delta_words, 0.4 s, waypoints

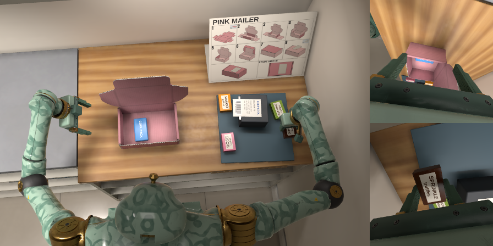R 420 1362 429, 1 100 0, -99 0 -11, 49. L -359 1296 440, 46 89 4, -8 -1 100, 100. Base. Camera 2306, 1 95 31, 100 -1 0

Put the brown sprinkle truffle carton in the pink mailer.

R left 72 up 41 away 5 tipaway 0 close 6 L right 0
